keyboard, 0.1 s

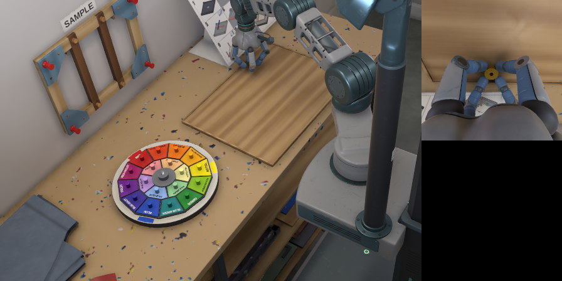R -35 1364 1678, 0 100 0, -99 0 -13, 31, tips 0 -26 156, 25 0 156, 0 24 156, -25 0 156. Base. Camera 1388, -9 72 69, 99 13 0

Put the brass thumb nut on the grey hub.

> z10
